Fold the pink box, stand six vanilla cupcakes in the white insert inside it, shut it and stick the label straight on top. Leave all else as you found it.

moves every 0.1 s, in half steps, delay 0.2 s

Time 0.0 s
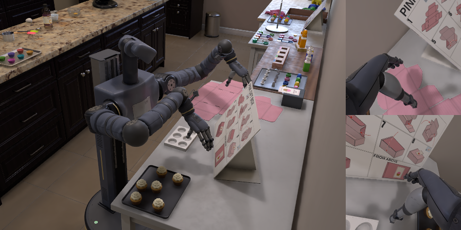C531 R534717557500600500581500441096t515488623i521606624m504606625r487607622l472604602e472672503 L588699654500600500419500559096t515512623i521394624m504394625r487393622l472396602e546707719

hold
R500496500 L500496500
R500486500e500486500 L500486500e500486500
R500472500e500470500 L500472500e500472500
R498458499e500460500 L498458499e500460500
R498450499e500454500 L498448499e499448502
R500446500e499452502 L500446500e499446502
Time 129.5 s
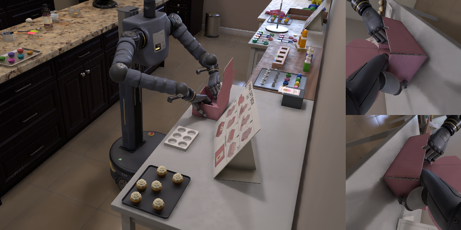C531 R549734645554580475541502591011t512535623i521560624m504561624r488560621l472561609e440672631 L573732693553581477541500591010t511462623i521438624m504437624r488436621l472435609e561720798

R498422501514510525500i500506501m500506501l500508500e520458497 L500422503509490528500t503513501i500495500
R497424502518512524500t502496501i500503501r500503501e520464500 L499430506506490528500t502506500i500498500e512478476
R486434508519514515500 L498446517501492522500t501501500e509482485
R471442518518516501500i500501500r500501500 L498458530494494512500t501500500m500499500
R455450524517520489500 L497464542489494506500
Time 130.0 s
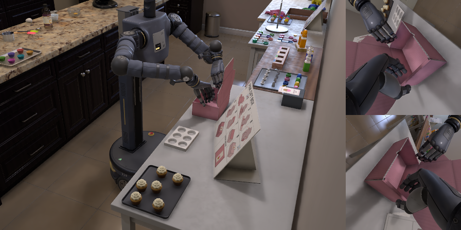C531 R547713646536591479546502589029t515524624i521568626m504569625r488569622l472571609e442661630 L572712694538592488535498594032t514477624i521430625m504430625r488429621l472427609e567709787

R446452531517522487500 L496468551488496504500
R441454535517520487500 L499470554490496503500
R436458539519520485500 L501474557490496503500
R432460542519520485500 L502474562488496504500
R425462547517522487500 L501472567488496504500
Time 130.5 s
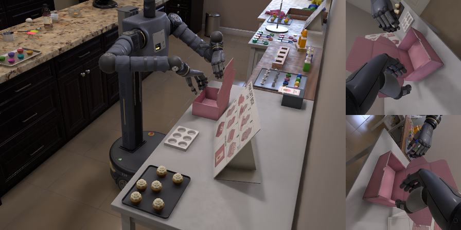C531 R534700654541590487561484578029t515524625i521569625m504569625r488570622l472571609e421661634 L571703706534592481530508595032t515477624i521430625m504429625r488429621l472427609e568711798

R421466551517522487500 L502474574490496503500
R417468553517520487500 L503476579490496503500
R435478543514514489500 L505478582488494504500
R469490522e459512529 L505480585488494504500e481512577
R495498504502502499500 L507482588490496503500e475510580
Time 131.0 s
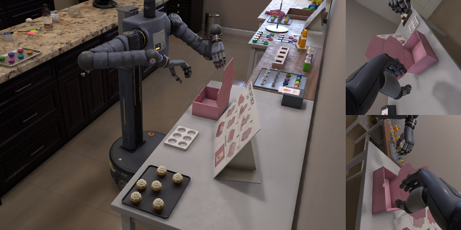C531 R514691667551586492571464560029t515524625i521569625m504569625r488570622l472571609e394663647 L572696725532591472526520594032t515477624i521430625m504429625r488429621l472427609e567713816

L508484590490496503500e470506586
R502502499 L508484595491496505500e462506592
L505484602490496503500e451508591
L506486606488496504500e438514583
L507490608488496504500e430520569
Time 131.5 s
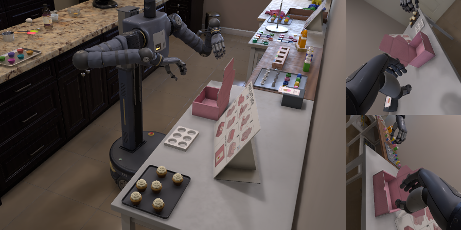C531 R512690668552585492572461558029t515524625i521569625m504569625r488570622l472571609e393664648 L573691746530589465522529593032t515477624i521430625m504429625r488429621l472427609e560716835

L507494585492496503500e443518544
L505498542
L502500509
hold
hold
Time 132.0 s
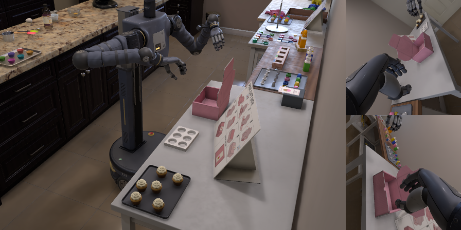C531 R512690668552585492572462558029t515524625i521569625m504569625r488570622l472571609e393664648 L574688769530586458519538591032t515477624i521430625m504429625r488429621l472427609e546720850

hold
hold
R497498502 L498498501
hold
L498498501
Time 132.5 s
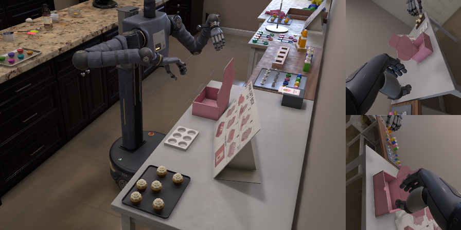C531 R512690668552585492572462558029t515524625i521569625m504569625r488570622l472571609e393664648 L574689769530586459518537591032t515477624i521430625m504429625r488429621l472427609e546719850

hold
hold
hold
R500492500e500492500 L500492500e500492500
R500478500e500478500 L500478500e500478500
R500462500e500464500 L500462500e501462502
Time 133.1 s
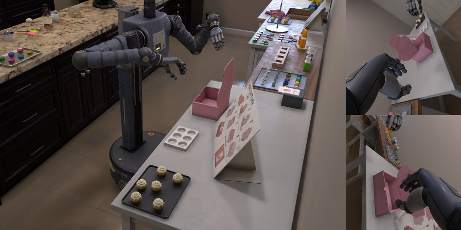C531 R512690668552585492572462558029t515524625i521569625m504569625r488570622l472571609e392664648 L574688769530586459518537591032t515477624i521430625m504429625r488429621l472427609e546719850

R500450500e500458500 L498452501e506454501
R498450501e502458499 L500450500e506454501
R500454500e500458500 L500454500e503454500
R500458500e500458500 L500458500e500458500
R500468500e498458501 L500466500e492466499
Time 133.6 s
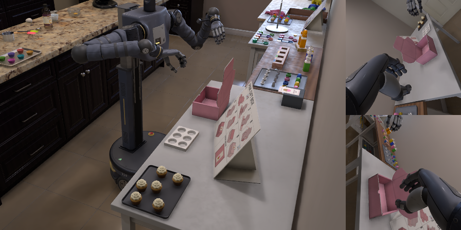C531 R512678669552585492572462558029t515524625i521569625m504569625r488570622l472571609e392655648 L574677769529586459518537591032t515477624i521430625m504429625r488429621l472427609e548709850

R500482500e498470501 L500482500e489480499
hold
hold
R500500500
hold
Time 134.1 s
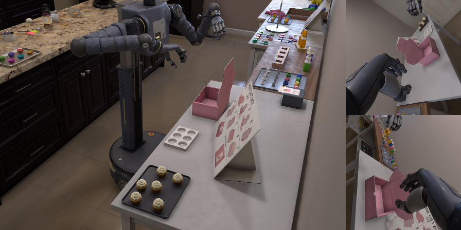C531 R512673668552585492572462558029t515524625i521569625m504569625r488570622l472571609e392647648 L574671769529586459518537591032t515477624i521430625m504429625r488429621l472427609e546702850

hold
B495500496
B485500487
B472501475
R490496503 B460501465
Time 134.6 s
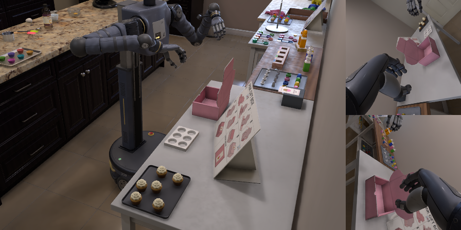C531 R510673668552585492572462558029t515524625i521569625m504569625r488570622l472571609e391647649 L574672768529586459519537591032t515477624i521430625m504429625r488429621l472427609e546702850

B449502457
L493496504 B442502451
R497498503 B438503446
L500500500 B436503445
B436503445
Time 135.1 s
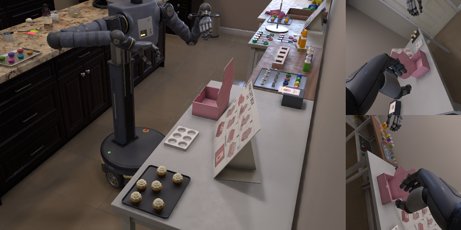C531 R473673676550585484580461546029t515524625i521569625m504569625r488570622l472571609e357647672 L551671766523586455532537587032t515477624i521430625m504429625r488429621l472427609e538702850

B439503449
B446503453
B455502461
L507502497 B465501472
B477501482
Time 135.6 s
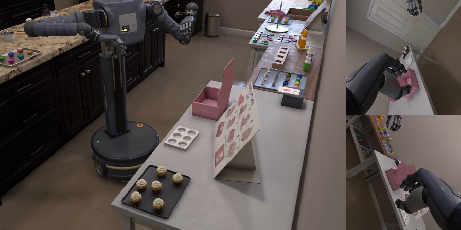C531 R429672695546585475587461530029t515524625i521569625m504569625r488570622l472571609e313647714 L522671767514586451549537579032t515477624i521430625m504429625r488429621l472427609e526702853

R506502497 B490501491
L505502499 B502500492
R506502494 B513500484
L504504493 B522500469
B530499456
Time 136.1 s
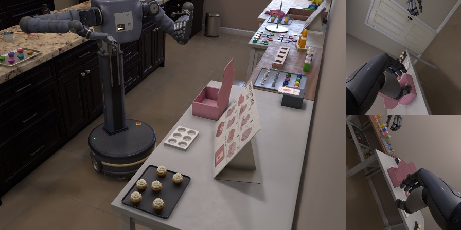C531 R419672700545585472589461525029t515524625i521569625m504569625r488570622l472571609e302647729 L516671768511586450553538576032t515477624i521430625m504429625r488429621l472427609e522702854

R498502495 B537498444
L497500496500502500500 B543498435
B548497430
L499500496 B552497425
B555496422
